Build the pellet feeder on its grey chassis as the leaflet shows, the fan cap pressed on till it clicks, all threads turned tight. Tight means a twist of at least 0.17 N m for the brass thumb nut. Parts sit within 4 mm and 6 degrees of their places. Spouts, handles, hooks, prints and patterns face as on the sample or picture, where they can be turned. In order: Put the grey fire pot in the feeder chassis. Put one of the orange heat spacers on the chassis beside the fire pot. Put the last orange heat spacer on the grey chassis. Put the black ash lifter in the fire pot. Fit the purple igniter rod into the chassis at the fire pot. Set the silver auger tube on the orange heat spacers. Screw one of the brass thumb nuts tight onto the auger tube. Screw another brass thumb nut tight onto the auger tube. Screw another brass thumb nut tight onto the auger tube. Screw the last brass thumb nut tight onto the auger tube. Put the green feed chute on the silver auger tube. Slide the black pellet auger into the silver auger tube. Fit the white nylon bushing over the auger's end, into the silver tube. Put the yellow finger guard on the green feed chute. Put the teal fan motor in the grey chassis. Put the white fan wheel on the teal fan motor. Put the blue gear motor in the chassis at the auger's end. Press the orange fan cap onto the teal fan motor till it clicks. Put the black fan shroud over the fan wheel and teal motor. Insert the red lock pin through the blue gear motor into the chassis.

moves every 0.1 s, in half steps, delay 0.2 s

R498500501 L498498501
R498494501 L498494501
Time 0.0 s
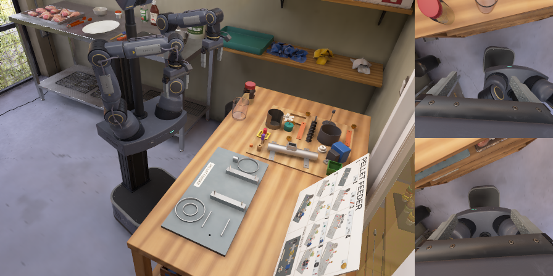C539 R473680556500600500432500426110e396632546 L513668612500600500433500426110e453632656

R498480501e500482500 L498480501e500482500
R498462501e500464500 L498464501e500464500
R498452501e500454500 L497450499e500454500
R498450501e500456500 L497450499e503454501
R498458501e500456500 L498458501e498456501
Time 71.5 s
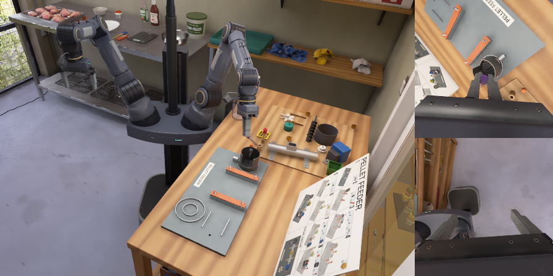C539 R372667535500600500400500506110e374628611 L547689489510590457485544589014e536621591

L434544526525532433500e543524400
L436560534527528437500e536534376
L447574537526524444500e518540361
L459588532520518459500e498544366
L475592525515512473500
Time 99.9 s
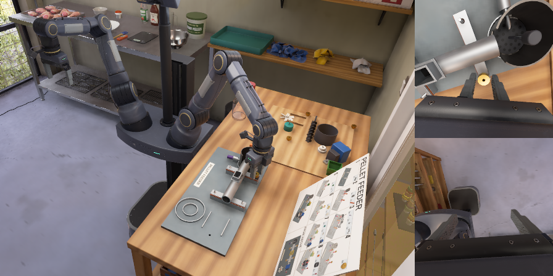C539 R346667548500600500410500544110e376628617 L559714459501600499571499571032e526625524

L502500503500380500500
L499500503500378500500
L499500503500380500500
L499498503500382500500
L499498503500380500500
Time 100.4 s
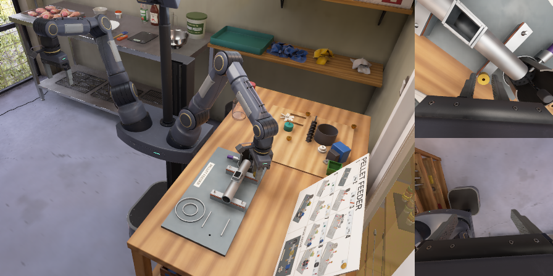C539 R346667548500600500410500544110e376628617 L559714460501600501474500596032e526626524

L498498501500380500500
L499500503500380500500
L498500501500382500500
L501498502500380500500
L500498500500378500500
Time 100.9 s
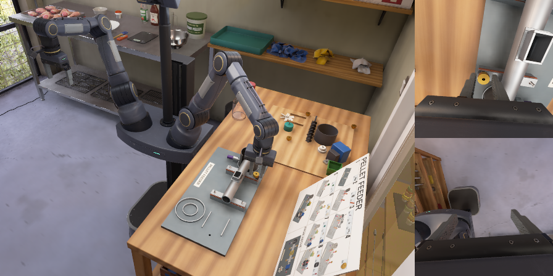C539 R346667548500600500410500544110e376628617 L559714460500600501403500525032e526626523

L501498502500380500500
L498500501500382500500
L498500501500380500500
L498498501500380500500
L501498502500380500500
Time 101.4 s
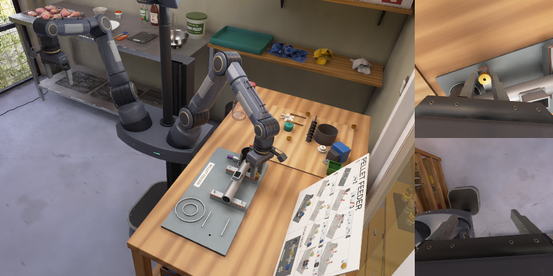C539 R346667548500600500410500544110e376628617 L559714460499600501431500428032e525626523

L501498502500382500500
L500500500500380500500
L500498500500380500500
L500500500500378500500
L501498502500378500484
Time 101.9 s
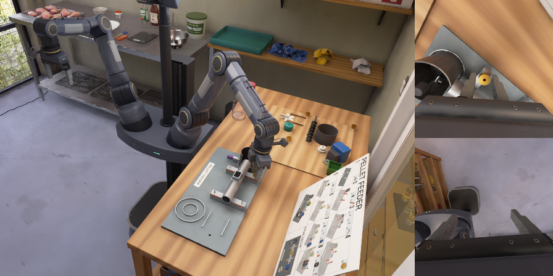C539 R346667548500600500410500544110e376628617 L559714460499600500528500404032e524626523

L499500503500380500500
L499498503499400498500
L500498500499446498500e505500504
hold
hold
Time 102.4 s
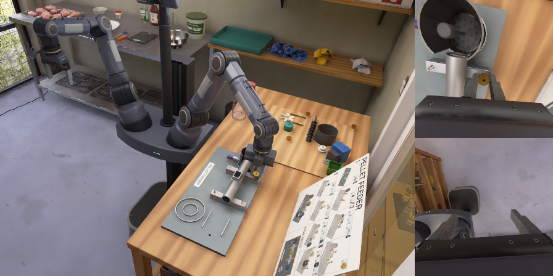C539 R346667548500600500410500544110e376628617 L559714460500600499596500473023e523625523

L498498501500502500492
hold
hold
L498498501500548500500
L498498501500594500500
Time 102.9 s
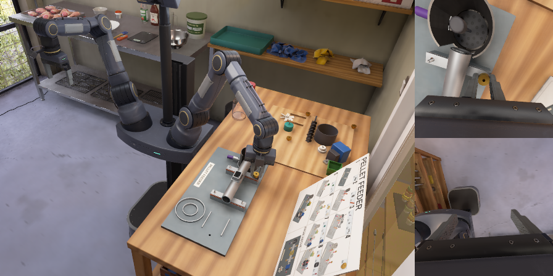C539 R346667548500600500410500544110e376628617 L559714460500600499598500481022e524625524

L498498501500618500500
L498498501500618500500
L497498504500622500500
L497498504498622501500
L497498504500622500500
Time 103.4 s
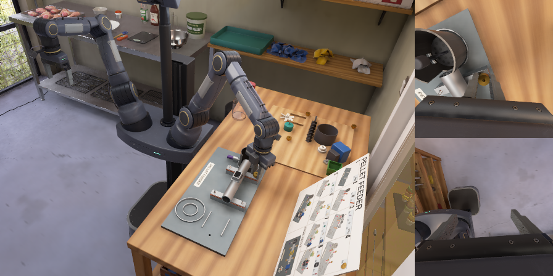C539 R346667548500600500410500544110e376628617 L559714459499600499552500415022e525625523

L497498504500620500500
L497498504500620500500
L497498504501622502500
L498498505501620502500
L498498505501622502500
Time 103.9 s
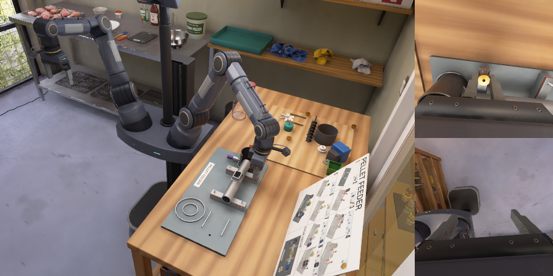C539 R346667548500600500410500544110e376628617 L559714459499600500451500413022e525626523

L498498505501624502500
L498498505501622502500
L499498507500620500500
L501498506500620500500e507502505
L501498506501624502500
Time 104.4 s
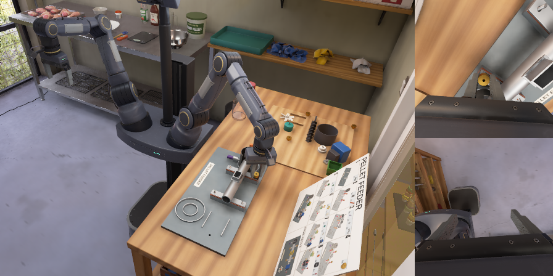C539 R346667548500600500410500544110e376628617 L559714459500600501400500499022e525626523

L501498506500620500500
L503498505500620500500
L503498505500620500500
L502498503500622500500
L502498503500622500500
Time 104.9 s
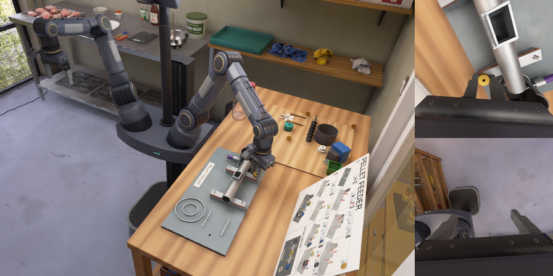C539 R346667548500600500410500544110e376628617 L559714459501600501451500587022e526626524

L502498503500620500500
L502498503500620500510
L502498503500618500500
L501498502500612500500
L501498502500574500500
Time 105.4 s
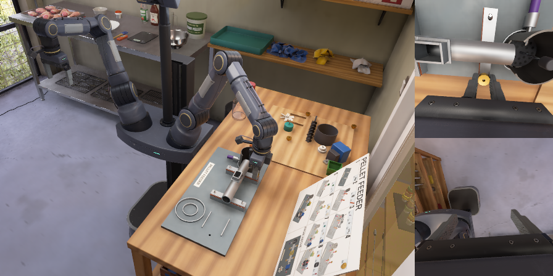C539 R346667548500600500410500544110e376628617 L559714459501600500552500585022e526626524

L501498502500522500500
L501500502500458500500
L500500500500410500500
L499500503500386500500
L499498503500378500500
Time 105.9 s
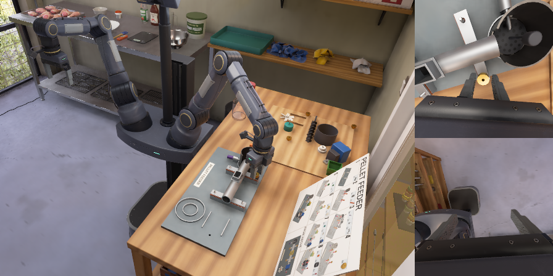C539 R346667548500600500410500544110e376628617 L559714460501600499570500571032e526626524

L499498503500380500500
L501498502500382500500
L501500502502382499500
L499500503502380499500
L499498503500382500500e505502502
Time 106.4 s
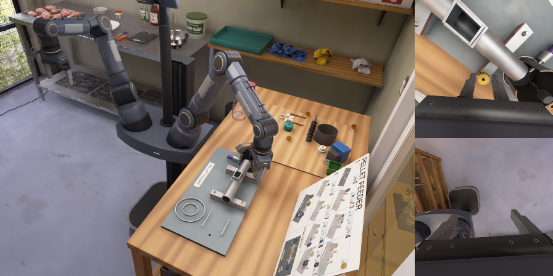C539 R346667548500600500410500544110e376628617 L559714460501600501472500596032e526626524

L499498503500380500500
L499498503500380500500
L498500501500380500500
L499500503500380500500
L500500500500382500500
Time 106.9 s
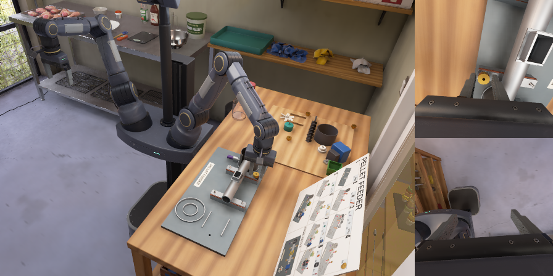C539 R346667548500600500410500544110e376628617 L559714460500600502403500523032e526626523

L500498500500380500500
L498498501500382500500
L499498503500382500500
L498498501500380500500
L501498502500378500500
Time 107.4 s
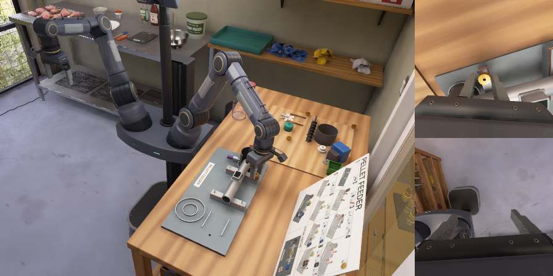C539 R346667548500600500410500544110e376628617 L559714460499600501432499427032e525626523

L500498500500382500500
L501500502500380500500
L500500500500382500500
L500498500500380500500
L500498500500378500483
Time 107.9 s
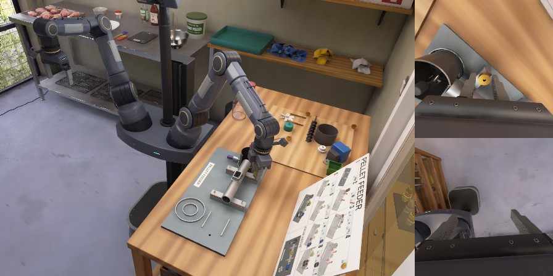C539 R346667548500600500410500544110e376628617 L559714460499600499530500405032e525626523

L499498503500380500500
L499500503500388500500
L501500502500428500500
L501500502500470500500
hold
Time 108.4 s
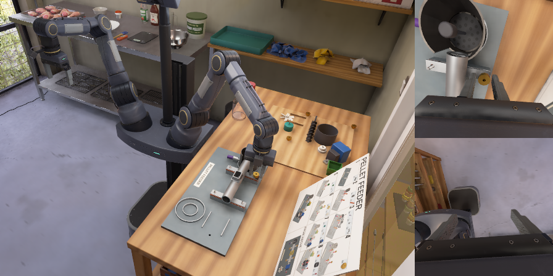C539 R346667548500600500410500544110e376628617 L559714460500600498597500475029e524625523

hold
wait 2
L498498501500548500500
L498498501500596500500
L499498503500620500500
L499498503500622500500e508502502
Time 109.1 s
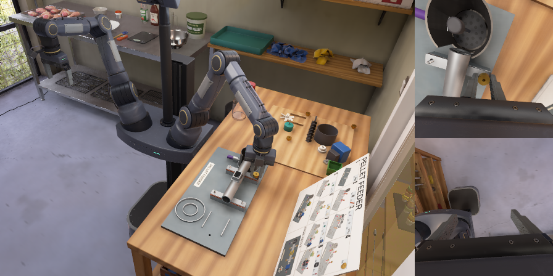C539 R346667548500600500410500544110e376628617 L559714459500600498595500470024e524625523

L499498503500620500500
L497498504500622500500
L497498504500622500500
L497498504500624500500
L498498505500624500500
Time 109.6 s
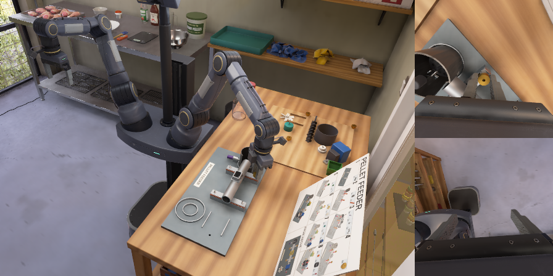C539 R346667548500600500410500544110e376628617 L559714459499600499521499402024e525626523

L498498505500624500500
L498498505500624500500
L498498505501620502500
L498498505501622502500
L500498504500622500500
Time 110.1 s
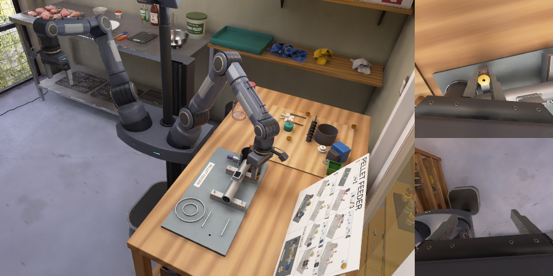C539 R346667548500600500410500544110e376628617 L559714459499600500423500436024e525626523

L500498504500620500500
L501498506500620500500
L501498506500624500500
L500498504500622500500
L502498503500624500500e507502505
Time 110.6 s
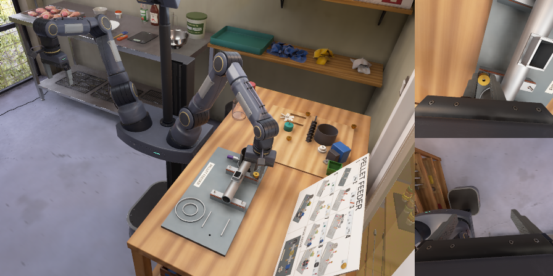C539 R346667548500600500410500544110e376628617 L559714459500600501407500537024e526626523

L502498503500614500500
L502498503500574500500
hold
hold
hold
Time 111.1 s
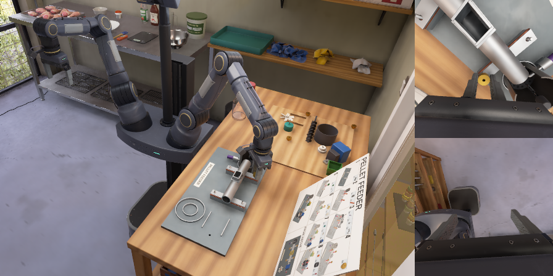C539 R346667548500600500410500544110e376628617 L559714459501600501477500597024e526626524

L502498503500548500500
L502498503500598500500
L502498503500624500500
L502498503499620498500
L501498502499580498500
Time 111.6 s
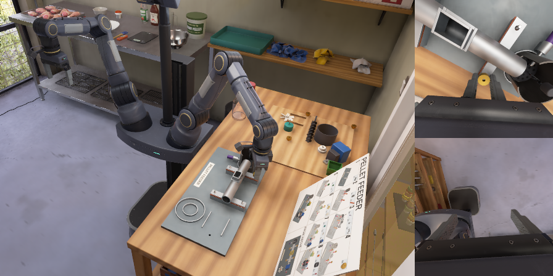C539 R346667548500600500410500544110e376628617 L559714459501600500510500600024e526626524

hold
L501498502500506500500
hold
hold
L501498502500534500500
L501498502500562500500
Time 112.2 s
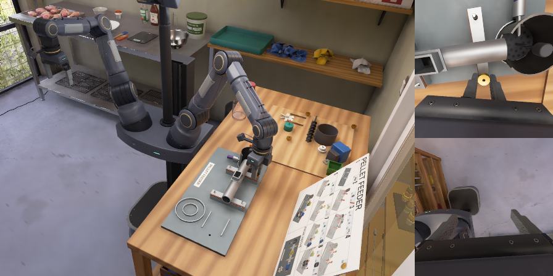C539 R346667548500600500410500544110e376628617 L559714459501600499562500578024e526626524

L501498502500552500500
L501498502500524500500
hold
hold
L501498502500502500510
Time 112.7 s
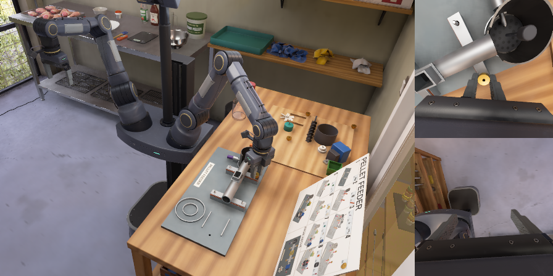C539 R346667548500600500410500544110e376628617 L559714459501600499583500556024e526626525

L501498502500502500508
hold
hold
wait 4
L499500503500492500500
L499500503500452500500
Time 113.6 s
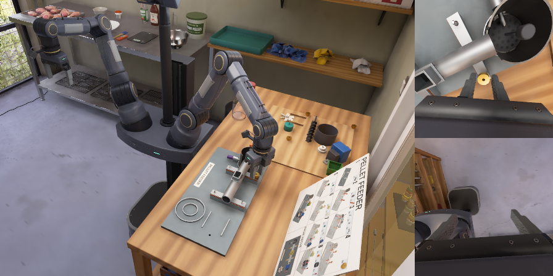C539 R346667548500600500410500544110e376628617 L559714459501600499583500556032e526626524

L499500503500410500500
L499498503500386500500
L501498502500380500500
L501498502500380500500
L499500503500378500500
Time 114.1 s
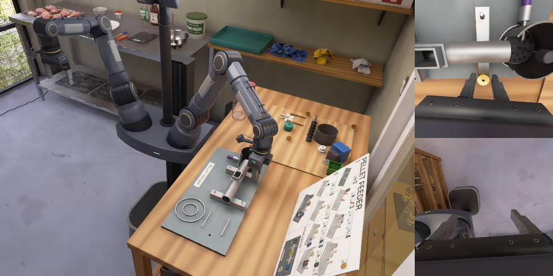C539 R346667548500600500410500544110e376628617 L559715460501600500544500590032e526626524

L498500501500380500500
L499498503502380499500
L499498503502378499500
L499498503500380500500
L499500503500380500500e505502502
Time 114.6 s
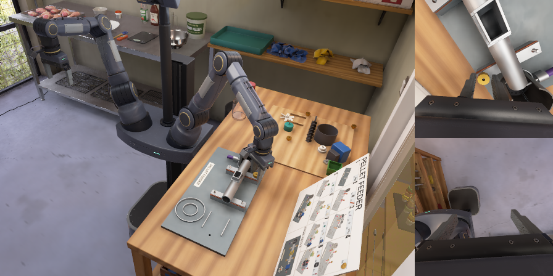C539 R346667548500600500410500544110e376628617 L559714460501600501442500581032e526626523

L500500500500378500500
L501500502500378500500
L498498501500380500500
L498498501500378500500
L498498501500380500500
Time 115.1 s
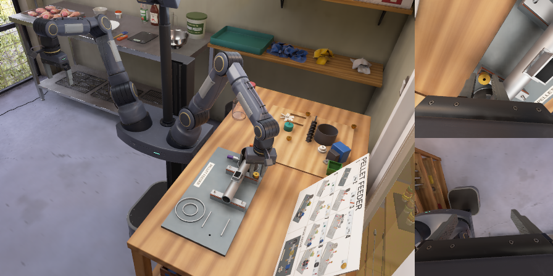C539 R346667548500600500410500544110e376628617 L559715460499600501401499489032e526626523

L498498501500378500500
L499498503500378500500
L501500502500378500500
L500500500500378500484
L500500500500378500500
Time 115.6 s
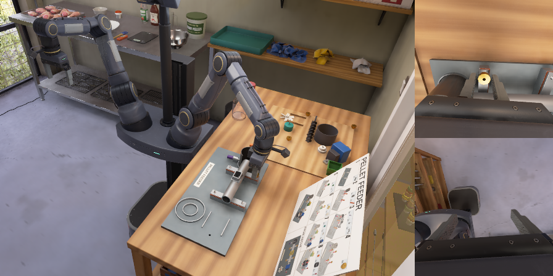C539 R346667548500600500410500544110e376628617 L559714460498600500462500407032e525626523

L500498500500386500500
L501498502500426500500
L500498504500470500500
hold
hold
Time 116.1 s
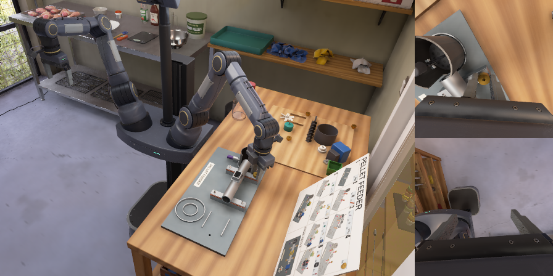C539 R346667548500600500410500544110e376628617 L559715459499600499554500416024e524625523

L500498504500500500490
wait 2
L500498504500550500500
L500498504500600500500
L499498503500626500500
L497498504500620500500
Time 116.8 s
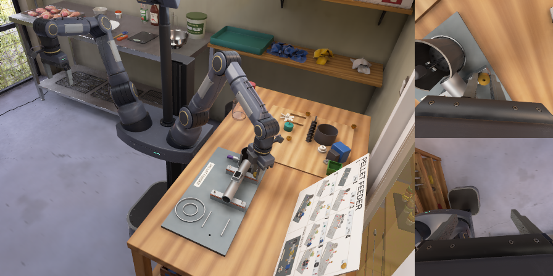C539 R346667548500600500410500544110e376628617 L559715459499600499537499407023e524625523

L497498504500582500500
L498498505500534500500
L500498504500512500500
hold
hold
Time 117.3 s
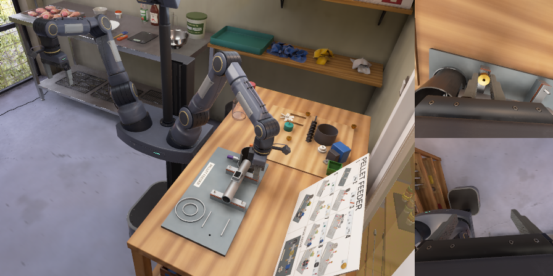C539 R346667548500600500410500544110e376628617 L559715459498600500473499404023e525626523

L499498503500504500512
hold
hold
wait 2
L499498503
hold
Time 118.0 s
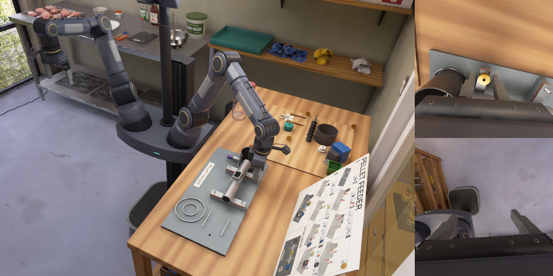C539 R346667548500600500410500544110e376628617 L559714460498600500471499404035e525626523

hold
L501476502
L502452503
L508432514500494500500
L517432527500488500506
L538452555502476499500
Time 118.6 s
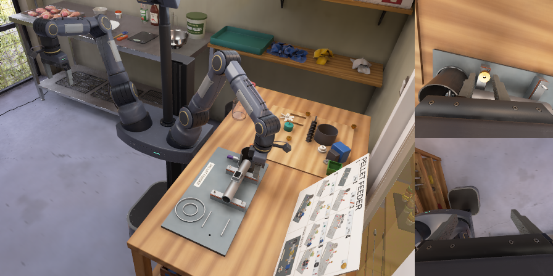C539 R346667548500600500410500544110e376628617 L559710460499600500470499404035e524625524

L556480579502464499500
L565502594500458500500
L567510595500458500500
L566516594502458499500
L564520590502460499500
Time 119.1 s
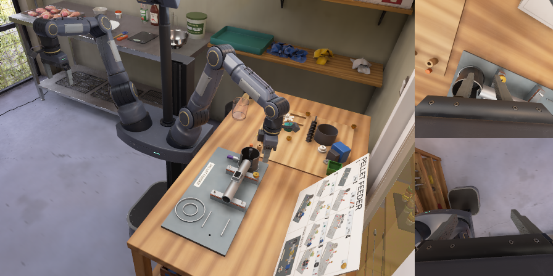C539 R346667548500600500410500544110e376628617 L569701474499600500493500400041e519622530

L563524591500460500500
L564526593500460500500
L564526590502460499500
L564526590502460499500
L562526589501460497500
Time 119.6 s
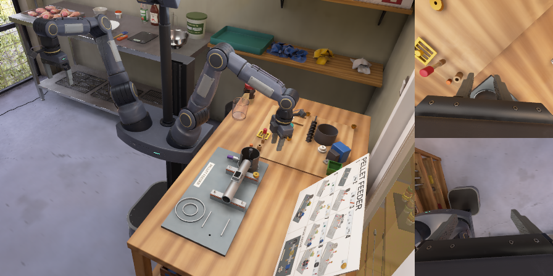C539 R346667548500600500410500544110e376628617 L586706498499600499530500404041e520622530

L563526591501458497500e542520490
L561526588500460500500e550524495
L559524584500462500500
L547520568500470500500
L533514550501478497500
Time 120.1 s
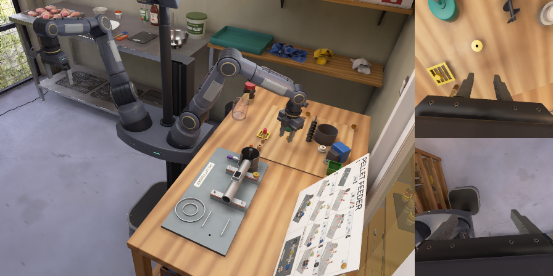C539 R346667548500600500410500544110e376628617 L602713521499600500562500421041e529627526

L517508527501488497500
hold
L500498500500500500500
hold
hold
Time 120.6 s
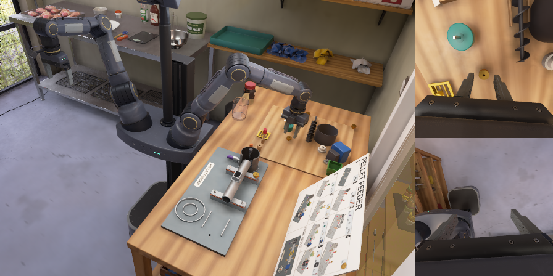C539 R346667548500600500410500544110e376628617 L609717532500600500574500433041e536631526

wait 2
L498512501
L498524501
L497530499
L497524499
L498516501
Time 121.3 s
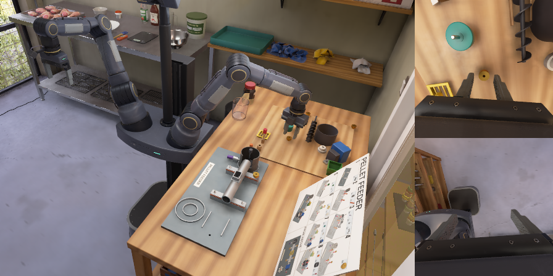C539 R346667548500600500410500544110e376628617 L609719532500600500574500433041e537631525

hold
hold
hold
L500498500500500500460
hold
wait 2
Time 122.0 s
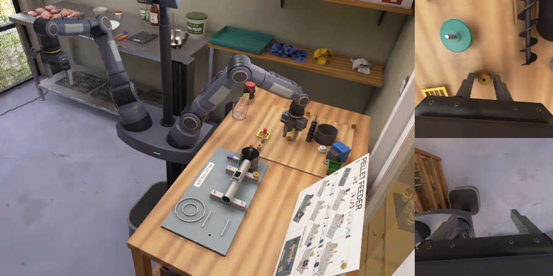C539 R346667548500600500410500544110e376628617 L609722532500600500574500433041e538632525

hold
hold
L498492501
L498478501
L500466500
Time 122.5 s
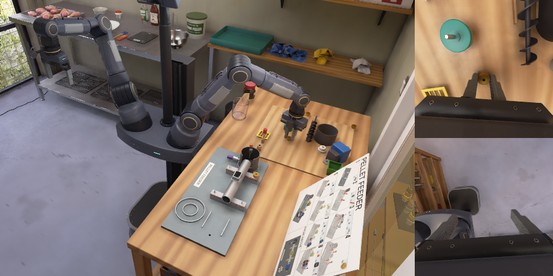C539 R346667548500600500410500544110e376628617 L609722532500600500574500433024e538632525

L500466500
L498474501
hold
hold
hold
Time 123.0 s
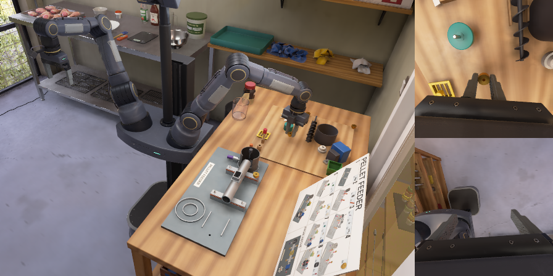C539 R346667548500600500410500544110e376628617 L609716532500600500574500432024e536631525

B501500500
B509500500
B524501500
B541501501
B552502501
B554502501
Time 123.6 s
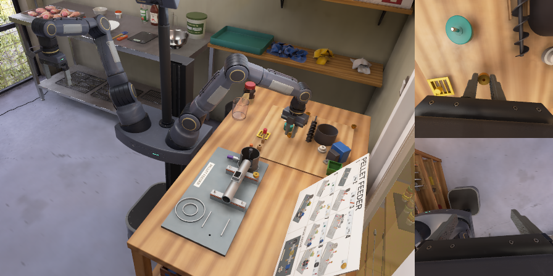C539 R344667544500600499410500544110e374629614 L607716527500600499574500433024e534631522

B550502500
B537501500
B520500500
hold
hold
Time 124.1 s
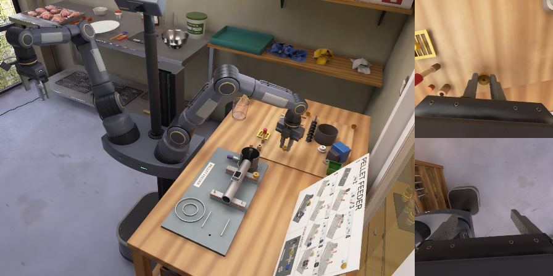C539 R334668519500600501410500543110e364628591 L597716504500600500574500433024e524631499

hold
L498498497
hold
hold
hold
